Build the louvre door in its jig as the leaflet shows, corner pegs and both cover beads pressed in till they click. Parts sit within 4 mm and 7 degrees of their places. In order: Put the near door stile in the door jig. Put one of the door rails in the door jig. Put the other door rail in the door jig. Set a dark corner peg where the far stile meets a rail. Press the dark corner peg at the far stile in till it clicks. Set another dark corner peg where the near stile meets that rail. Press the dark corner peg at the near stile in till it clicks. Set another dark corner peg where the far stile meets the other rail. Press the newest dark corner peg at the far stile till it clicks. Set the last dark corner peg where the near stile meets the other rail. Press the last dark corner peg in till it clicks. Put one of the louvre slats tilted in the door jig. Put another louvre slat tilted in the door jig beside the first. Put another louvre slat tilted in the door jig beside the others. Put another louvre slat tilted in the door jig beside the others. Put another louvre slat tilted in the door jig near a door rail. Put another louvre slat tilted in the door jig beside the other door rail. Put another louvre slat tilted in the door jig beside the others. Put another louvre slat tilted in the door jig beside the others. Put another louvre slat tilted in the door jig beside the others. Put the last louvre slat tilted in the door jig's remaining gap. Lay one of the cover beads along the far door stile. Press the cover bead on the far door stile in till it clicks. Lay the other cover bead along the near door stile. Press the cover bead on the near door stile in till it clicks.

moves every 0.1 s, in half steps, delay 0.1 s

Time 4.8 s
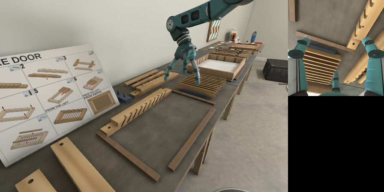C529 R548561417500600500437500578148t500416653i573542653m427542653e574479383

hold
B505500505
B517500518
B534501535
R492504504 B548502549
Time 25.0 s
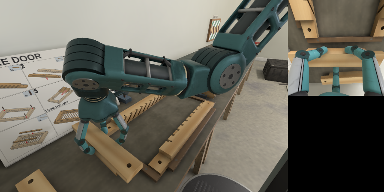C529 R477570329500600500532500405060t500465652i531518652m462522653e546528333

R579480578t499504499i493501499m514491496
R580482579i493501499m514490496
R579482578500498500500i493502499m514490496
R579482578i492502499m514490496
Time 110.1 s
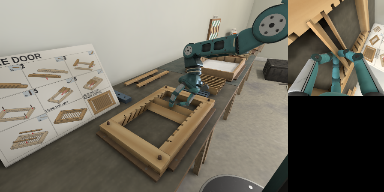C529 R530580381438570466422449538002t500493651i512507652m494503652e592503361

hold
hold
hold
R500498500t500507497i490494495m509495495
R498496499t500499500i499500500m501500500
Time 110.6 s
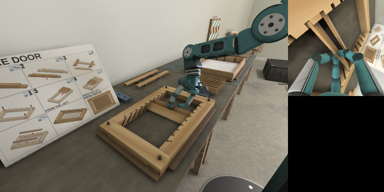C529 R530581381438571466422449538002t500493651i512507652m494503652e591503361

R498496496i501500500m499500500
Rt500499499i501501499m499501499
R497498498499500502500t500499499i502501499m498501499
Rt500498500i502501500
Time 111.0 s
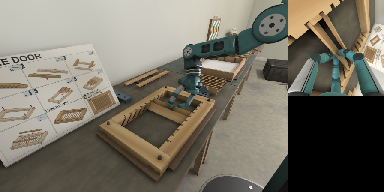C529 R530581381438571467422450538006t500491652i514508652m492505652e592503361

Rt500491500i505503500m492505500
Rt500490500i503502500m491505500
Rt500490500i501501500m491505500
R503492502t500497501i499499500m495503501
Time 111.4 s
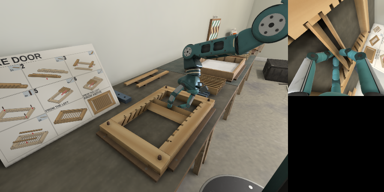C529 R530580380437570466423449538021t500482651i518510652m485509652e591503361

R508484509t500501501m500500501
R519470521501500498500
R526456531
R536456541509500495500
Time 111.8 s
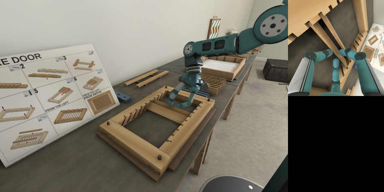C529 R531577382438571466422449538022t500481652i516509652m483510653e593504361

R543470549520500485500
R547482553527500478500
R548484556530500475500
R549486557533500475500
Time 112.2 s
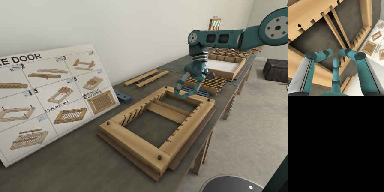C529 R541570394446581478417453531021t500482652i516509652m484509653e597505359

R549488557533500475500
R550490555531500474500
R550490555531500474500
R552490554531500474500
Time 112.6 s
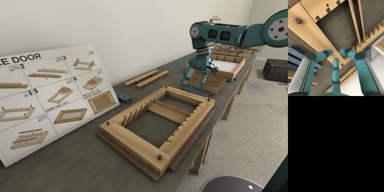C529 R552568406462592497410463521021t500482652i516509652m484509653e598506358

R552490554531500474500
R553494552530500472500
R553500552530500472500
R551514548528502474500
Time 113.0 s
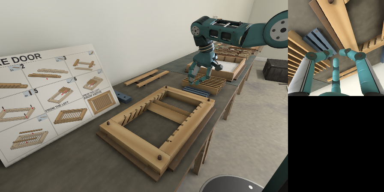C529 R564566417479596517404477515021t500482652i516509652m484509653e598506357

R549526544527502476500
R541530535522500482500
R528526525516500487500
R514518514509502492500
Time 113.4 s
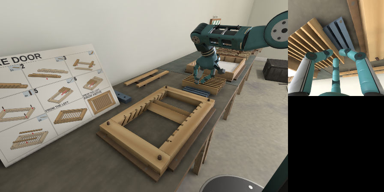C529 R574571426493594533401489512021t500482652i516509652m484509653e598506357

hold
R500502500
hold
hold
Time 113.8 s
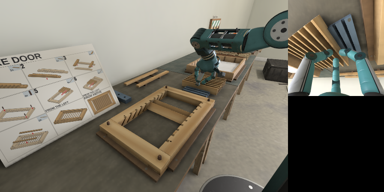C529 R575573428496593536401491513021t500482652i516509652m484509653e598506357

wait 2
R500508500
R500518500t500503500i498499500m503499500
R500522500502498501500t500505500i496498500m504497500
R500518500t500505500m505497500
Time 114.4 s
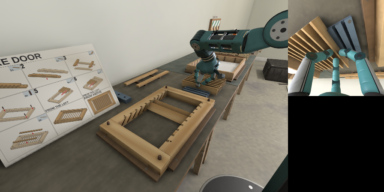C529 R575576428496593536401491512017t500484653i515509652m485508653e598506357

R500512500t500505500i496498500m505497500
R500504500t500505500i496498500m505497500
Rt500505500i501500500m505497500
Rt500501500m506497499
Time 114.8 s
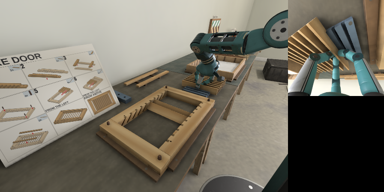C529 R575577428495593536401491512008t500490653i513508653m490506653e598506357

Rm506496499
Rt500505497i491495496m507496495
Rt500511494i484491492m513492491
Rt500516491i478487487m518490486
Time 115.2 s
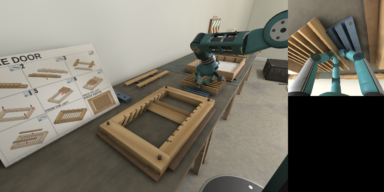C529 R575577428495593536401491512003t500492651i513507652m494504652e598506357

Ri480488488
Rt500513493
R500498500
R497488500
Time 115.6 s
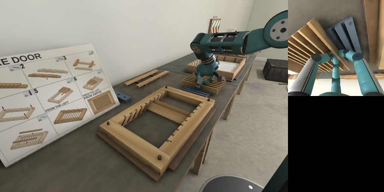C529 R575577428495593536401491512002t500493651i512507652m494503652e598506357

R494474498
R485462490498500503500
R475460483491500508500
R463466473483500518500
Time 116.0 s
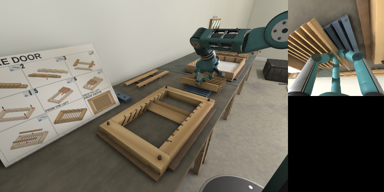C529 R572570426493594534401488512002t500493651i512507652m494503652e598506356

R453476463476498524500
R450484457472498529500
R448486456472498529500
R446488455472498529500
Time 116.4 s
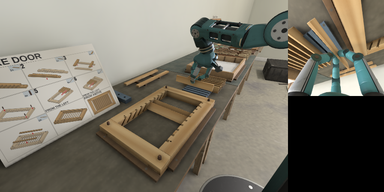C529 R561566417475595517405473515002t500493651i512507652m494503652e598506357

R446492452471498530500
R446498452469498529500
R447504450469500526500
R447508445467500525500
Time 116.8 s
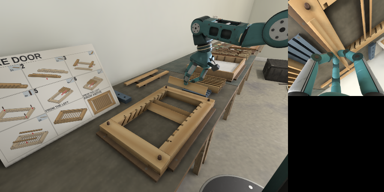C529 R549566407457590497412458521002t500493651i512507652m494503652e597505358

R450512440467500522500
R456516437465500518500
R464522436469500514500
R474522449477500510500
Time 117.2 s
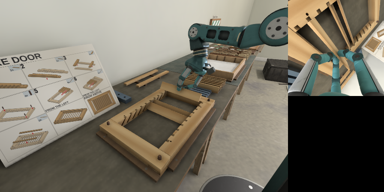C529 R540569393445581477418453532002t500493651i512507652m494503652e596505360

R485520468487502507500
R494512485
hold
hold
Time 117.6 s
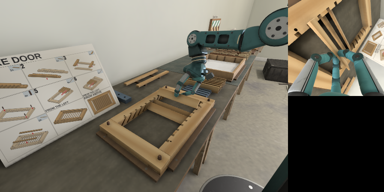C529 R538571389443577473420453536002t500493651i512507652m494503652e596505359

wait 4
R503508505498498499500
R507514511496498499500
R503512512
R501506508500498500500
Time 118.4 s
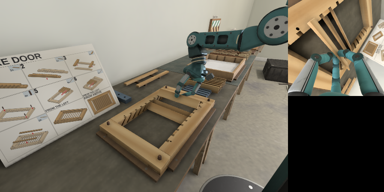C529 R539573390443577471419454536002t500493651i512507652m494503652e595504362

R501502506503498502500
R502504504503496502500
R503504500
R500504497502498501500
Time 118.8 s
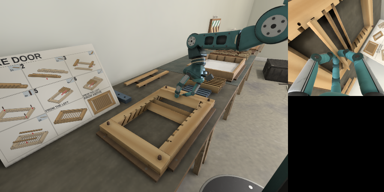C529 R539574391443577471419452533002t500493651i512507652m494503652e595504362

R498506496
R495508493498500503500
R493514492491500508500
R493520492486500512500
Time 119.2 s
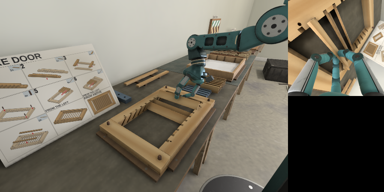C529 R538575390442575470420451534002t500493651i512507652m494503652e594503363

R492520491487500510500
R492518488
R492518488498500503500
R490516487
